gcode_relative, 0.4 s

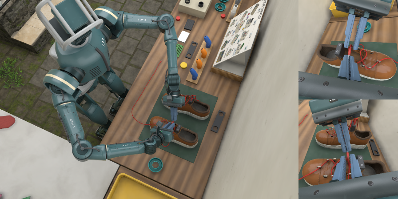R 570 -100 149, 18 83 -52, 91 6 42, 12. L 569 -56 144, 35 -67 -65, -90 -6 -42, 2. Base. Camera 676 -530 1392, -20 38 -90, 90 43 -2

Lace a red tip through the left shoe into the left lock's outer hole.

T1 G91 G1 X1.5 Y5.7 Z-3.4
T2 G91 G1 X0.0 Y0.0 Z0.0 A0.0 B0.0 C0.0 S0.0
